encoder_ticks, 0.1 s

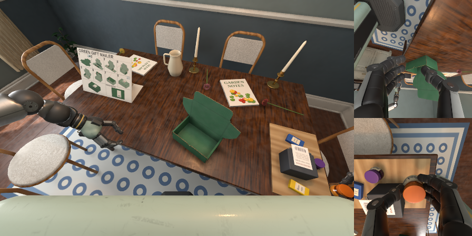R joints 84 115 -105 96 -70 0 -93, 192 -681 892, 0 0 -100, -96 27 0, 37, tips 0 -27 144, 23 18 144, 0 28 147, -23 26 146. L joints 95 81 -114 117 -50 25 -54, 401 267 951, -2 -64 -77, 100 -2 -1, 34, tips 0 27 145, 23 -24 146, 0 -25 147, -23 -25 147. Torso joints 779. Base. Head 0 55. Camera 124 -1 1498, 57 0 -82, 0 -100 0
3007,3354,854,3142,1256,2050,988,37,0,-27,144,23,18,144,0,28,147,-23,26,146,3124,2973,752,3375,1480,2336,1439,34,0,27,145,23,-24,146,0,-25,147,-23,-25,147,779,0,0,2048,2049,2674

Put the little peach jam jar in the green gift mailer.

2973,3365,902,3220,1241,2042,1069,22,0,-14,141,23,18,144,0,17,144,-23,17,144,3124,2973,752,3374,1480,2337,1438,34,0,26,145,23,-25,147,0,-25,147,-23,-24,147,779,0,0,2048,2049,2673
